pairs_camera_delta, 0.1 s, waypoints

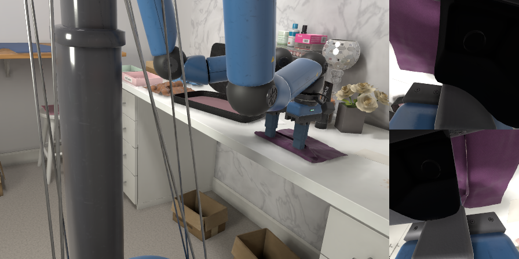R 299 42 996, -6 94 32, 85 -12 51, 0. L 237 10 1088, -5 94 33, -85 13 -51, 0. Base. Camera 1126, 6 -94 -32

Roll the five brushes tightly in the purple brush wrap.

R: position x=+0 y=+1 z=+1 rotation rx=-0.2 ry=-0.1 rz=+0.3 | L: position x=+0 y=+2 z=+1 | base forward=+0 left=-1 turn_left=+0.0
